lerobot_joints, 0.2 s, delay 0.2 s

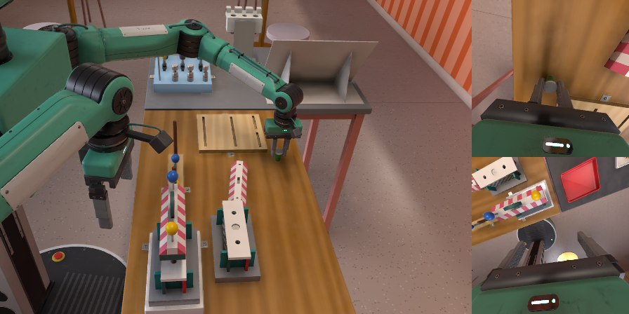R joints 133 62 -100 126 -57 101 -115, 392 -274 357, 0 0 -100, 0 -100 0, 110. L joints 85 38 -98 70 90 -78 -47, 718 307 34, 0 0 -100, -98 -19 0, 26. Torso joints 591. Base. Camera 604 -783 890, -2 77 -63, 99 8 7
{"right_j1.pos": 132.5, "right_j2.pos": 62.3, "right_j3.pos": -99.6, "right_j4.pos": 126.2, "right_j5.pos": -57.4, "right_j6.pos": 101.0, "right_j7.pos": -114.6, "right_grip.pos": 100, "left_j1.pos": 85.2, "left_j2.pos": 37.9, "left_j3.pos": -98.4, "left_j4.pos": 69.5, "left_j5.pos": 90.2, "left_j6.pos": -78.1, "left_j7.pos": -47.4, "left_grip.pos": 24, "t1.pos": 590.8, "forward.pos": 0.0, "left.pos": 0.0, "turn_left.pos": 0.0}

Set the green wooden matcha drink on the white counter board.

{"right_j1.pos": 132.6, "right_j2.pos": 62.4, "right_j3.pos": -99.6, "right_j4.pos": 126.2, "right_j5.pos": -57.4, "right_j6.pos": 101.0, "right_j7.pos": -114.6, "right_grip.pos": 100, "left_j1.pos": 85.6, "left_j2.pos": 37.9, "left_j3.pos": -98.1, "left_j4.pos": 69.6, "left_j5.pos": 90.3, "left_j6.pos": -78.6, "left_j7.pos": -47.4, "left_grip.pos": 0, "t1.pos": 590.8, "forward.pos": -0.1, "left.pos": -0.1, "turn_left.pos": 0.0}
